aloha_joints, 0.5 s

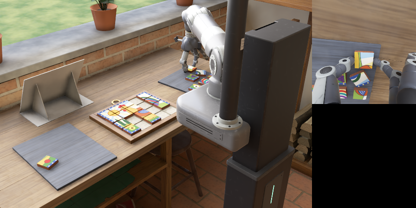R joints 31 82 -27 29 4 85 12, 673 -469 34, 0 0 -100, 16 -99 0, 54, tips 0 -40 176, 30 122 160, 0 37 178, -30 125 157. Torso joints 820. Base. Camera -649 971 906, 65 -58 -49, -67 -74 -2
[0.539, 1.440, -0.467, 0.508, 0.064, 1.480, 0.211, 0.35, 0.000, -0.040, 0.176, 0.030, 0.122, 0.160, 0.000, 0.037, 0.178, -0.030, 0.125, 0.157, 0.820, 0.000, 0.000, 0.000]

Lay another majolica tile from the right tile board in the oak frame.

[0.535, 1.420, -0.468, 0.527, 0.063, 1.483, 0.207, 0.23, 0.000, -0.030, 0.174, 0.030, 0.114, 0.166, 0.000, 0.025, 0.175, -0.030, 0.116, 0.164, 0.820, 0.000, 0.000, 0.000]
